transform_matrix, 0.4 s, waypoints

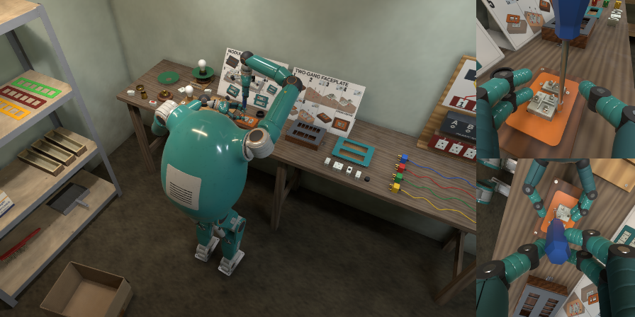R 455 57 1045, 0 3 -100, 88 48 1, 12, tips 0 -15 145, 12 17 146, -12 12 146. L 456 72 914, 38 -87 -33, -92 -39 -1, 50, tips 0 34 145, 12 -33 147, -12 -33 147. Base. Camera -874 -666 2171, 59 34 -73, 50 -87 0
right matrix: -0.475 0.880 0.000 0.455 0.879 0.475 0.029 0.057 0.025 0.014 -1.000 1.045; gripper: 0.012; thumb: 0.000 -0.015 0.145; index: 0.012 0.017 0.146; middle: -0.012 0.012 0.146
left matrix: 0.121 -0.919 0.375 0.456 -0.304 -0.394 -0.867 0.072 0.945 -0.010 -0.327 0.914; gripper: 0.050; thumb: 0.000 0.034 0.145; index: 0.012 -0.033 0.147; middle: -0.012 -0.033 0.147
base: 0.000 0.000 0.000

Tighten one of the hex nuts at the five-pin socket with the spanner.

right matrix: -0.985 0.172 -0.008 0.457 0.172 0.985 0.020 0.059 0.011 0.019 -1.000 1.046; gripper: 0.000; thumb: 0.000 0.002 0.137; index: 0.012 0.000 0.139; middle: -0.012 0.001 0.141
left matrix: 0.120 -0.919 0.375 0.456 -0.304 -0.394 -0.867 0.072 0.945 -0.010 -0.327 0.914; gripper: 0.051; thumb: 0.000 0.035 0.145; index: 0.012 -0.033 0.146; middle: -0.012 -0.033 0.146
